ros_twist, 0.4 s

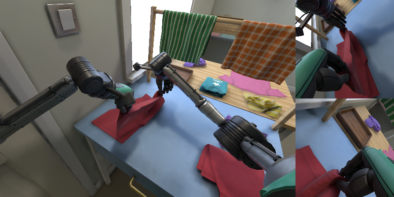R 628 -303 886, -7 -11 -99, 82 -58 1, 0, tips 16 29 123, 21 45 124, 4 43 123, -12 47 122, -28 49 109. L 487 -79 942, 6 4 -100, -64 77 -1, 0, tips 15 -50 122, 21 -64 125, 4 -62 127, -13 -55 122, -28 -57 109. Base. Head -20 32. Camera 151 -31 1281, 71 -29 -64, -34 -94 5

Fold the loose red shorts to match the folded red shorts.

right_twist: {linear: {x: -0.041, y: -0.036, z: 0.029}, angular: {x: 0.06, y: -0.05, z: 0.00}}
right_gripper: {position: 0.000}
right_thumb: {thumb_x: 0.000, thumb_y: 0.000, thumb_z: 0.000}
right_index: {index_x: 0.000, index_y: 0.000, index_z: 0.000}
right_middle: {middle_x: 0.000, middle_y: 0.000, middle_z: 0.000}
right_ring: {ring_x: 0.000, ring_y: 0.000, ring_z: 0.000}
right_little: {little_x: 0.000, little_y: 0.000, little_z: 0.000}
left_twist: {linear: {x: -0.080, y: -0.062, z: 0.063}, angular: {x: 0.00, y: 0.00, z: 0.00}}
left_gripper: {position: 0.000}
left_thumb: {thumb_x: 0.000, thumb_y: 0.000, thumb_z: 0.000}
left_index: {index_x: 0.000, index_y: 0.000, index_z: 0.000}
left_middle: {middle_x: 0.000, middle_y: 0.000, middle_z: 0.000}
left_ring: {ring_x: 0.000, ring_y: 0.000, ring_z: 0.000}
left_little: {little_x: 0.000, little_y: 0.000, little_z: 0.000}
cmd_vel: {linear: {x: 0.000, y: 0.000}, angular: {z: 0.000}}
head: {pan: 0.00, tilt: 0.00}
